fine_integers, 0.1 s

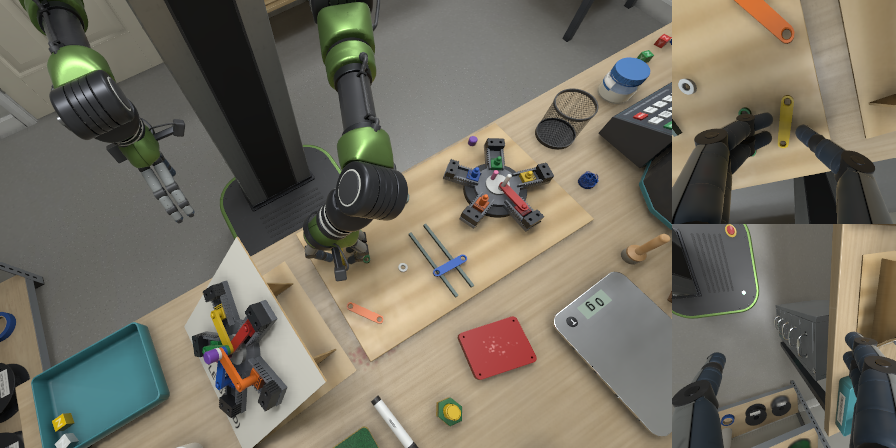R 191 -221 104, 29 0 -96, 96 0 29, 126, tips 0 -75 146, 12 74 147, -12 74 147. L 453 -7 39, 2 5 -100, -39 -92 -5, 25, tips 0 21 146, 12 -20 146, -12 -20 147. Base. Camera 685 -86 697, -40 15 -90, 50 86 -8
19130,-22146,10359,20628,20605,3116,12610,0,-7487,14558,1151,7370,14671,-1152,7370,14671,45294,-657,3856,-30282,6239,-112,2472,0,2144,14559,1152,-2036,14642,-1152,-2039,14669,0,0,0

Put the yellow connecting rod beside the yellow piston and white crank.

19129,-22136,10359,20617,20598,3111,12610,0,-7483,14560,1152,7361,14675,-1151,7360,14675,45310,-562,2802,-30282,6248,-129,2464,0,2150,14555,1151,-2046,14636,-1151,-2049,14663,-9,17,1
